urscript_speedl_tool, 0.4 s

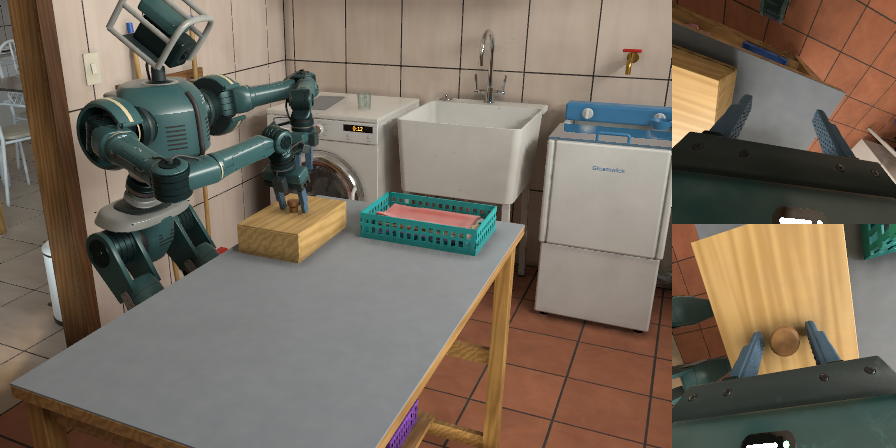R -120 598 1730, 15 94 30, 90 0 -44, 55. L -104 571 1978, 0 100 0, 31 0 95, 80. Base. Camera 693, 0 35 94, 100 1 0

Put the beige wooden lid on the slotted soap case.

speedl(in_tool([0.006, 0.003, -0.022, 0.01, -0.01, 0.00]), a=5) # right
rq_move(127) # right
speedl(in_tool([0.000, 0.002, -0.008, 0.00, 0.00, 0.00]), a=5) # left
rq_move(62) # left
set_base([0.000, 0.000, 0.000])
